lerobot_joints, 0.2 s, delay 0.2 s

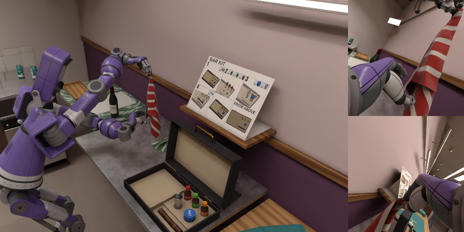R joints 139 -13 -70 28 3 -110 68, 662 -104 476, 31 -56 -77, 37 -68 64, 0, tips 14 37 124, 19 50 125, 4 50 126, -12 47 122. L joints 89 -14 -78 64 -36 -110 147, 630 -85 186, 96 5 -27, -7 -91 -41, 62, tips 15 -9 125, 21 -85 125, 4 -85 125, -13 -86 122. Torso joints 412. Base. Camera -170 -1491 1077, 51 71 -48, 81 -59 0
{"right_j1.pos": 138.7, "right_j2.pos": -13.4, "right_j3.pos": -70.3, "right_j4.pos": 28.2, "right_j5.pos": 3.0, "right_j6.pos": -109.7, "right_j7.pos": 68.3, "right_grip.pos": 0, "right_thumb_x.pos": 13.7, "right_thumb_y.pos": 36.7, "right_thumb_z.pos": 124.5, "right_index_x.pos": 18.6, "right_index_y.pos": 50.3, "right_index_z.pos": 125.0, "right_middle_x.pos": 4.5, "right_middle_y.pos": 50.4, "right_middle_z.pos": 126.2, "right_ring_x.pos": -12.4, "right_ring_y.pos": 46.8, "right_ring_z.pos": 121.9, "left_j1.pos": 88.6, "left_j2.pos": -14.4, "left_j3.pos": -78.5, "left_j4.pos": 63.7, "left_j5.pos": -36.3, "left_j6.pos": -110.3, "left_j7.pos": 146.9, "left_grip.pos": 64, "left_thumb_x.pos": 15.0, "left_thumb_y.pos": -8.5, "left_thumb_z.pos": 124.5, "left_index_x.pos": 20.8, "left_index_y.pos": -85.2, "left_index_z.pos": 125.3, "left_middle_x.pos": 4.0, "left_middle_y.pos": -85.4, "left_middle_z.pos": 125.1, "left_ring_x.pos": -12.8, "left_ring_y.pos": -85.9, "left_ring_z.pos": 121.6, "t1.pos": 411.5, "forward.pos": 0.0, "left.pos": 0.0, "turn_left.pos": 0.0}

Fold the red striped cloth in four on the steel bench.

{"right_j1.pos": 138.6, "right_j2.pos": -13.3, "right_j3.pos": -70.3, "right_j4.pos": 28.3, "right_j5.pos": 3.0, "right_j6.pos": -109.8, "right_j7.pos": 68.3, "right_grip.pos": 0, "right_thumb_x.pos": 17.5, "right_thumb_y.pos": 60.0, "right_thumb_z.pos": 115.1, "right_index_x.pos": 19.3, "right_index_y.pos": 38.1, "right_index_z.pos": 119.6, "right_middle_x.pos": 4.6, "right_middle_y.pos": 42.8, "right_middle_z.pos": 121.5, "right_ring_x.pos": -12.4, "right_ring_y.pos": 46.8, "right_ring_z.pos": 121.9, "left_j1.pos": 88.5, "left_j2.pos": -14.4, "left_j3.pos": -78.4, "left_j4.pos": 63.6, "left_j5.pos": -36.1, "left_j6.pos": -109.9, "left_j7.pos": 146.9, "left_grip.pos": 65, "left_thumb_x.pos": 15.2, "left_thumb_y.pos": -8.2, "left_thumb_z.pos": 124.5, "left_index_x.pos": 20.8, "left_index_y.pos": -85.4, "left_index_z.pos": 125.3, "left_middle_x.pos": 4.0, "left_middle_y.pos": -85.5, "left_middle_z.pos": 125.1, "left_ring_x.pos": -12.8, "left_ring_y.pos": -86.1, "left_ring_z.pos": 121.6, "t1.pos": 411.7, "forward.pos": 0.2, "left.pos": 0.0, "turn_left.pos": 0.0}
